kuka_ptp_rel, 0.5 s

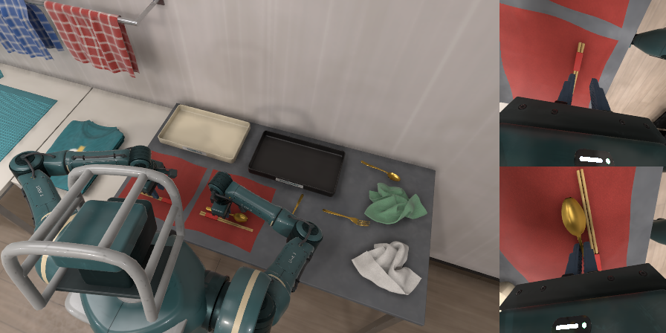R joints 60 15 -79 98 -119 96 169, 395 -4 34, 1 0 -100, -100 1 -1, 6. L joints 83 63 -95 124 81 -83 -28, 366 242 102, 0 0 -100, -100 1 0, 28. Torso joints 445. Base. Camera -62 -287 1122, 52 21 -83, 34 -94 -3

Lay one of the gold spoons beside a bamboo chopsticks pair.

R: PTP_REL {A1 -1.25, A2 0.02, A3 -0.99, A4 -1.21, A5 -1.40, A6 -1.73, A7 -0.69}
R: GRIP(3.6)
